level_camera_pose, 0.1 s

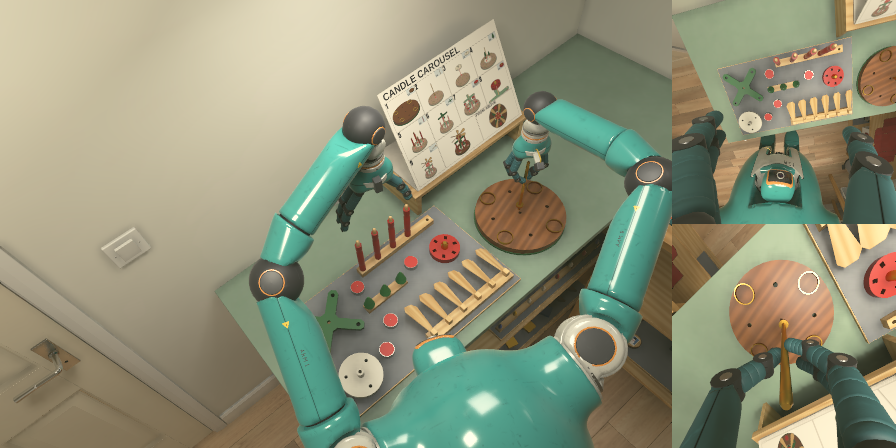R 340 1100 863, 1 100 -1, -100 1 -7, 6, tips 0 -9 146, 12 8 146, -12 21 146. L -42 871 631, 0 100 0, 92 0 38, 126, tips 0 75 145, 12 -74 147, -12 -74 147. Base. Camera 1286, -12 82 56, 99 14 0
R585775466501600499400501493006t500500500i500500500m500500500 L489718408500600500592500538126t500500500i500500500m500500500 B500500500

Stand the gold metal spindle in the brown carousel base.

R588776466501600499400501494000t500505498i500493497
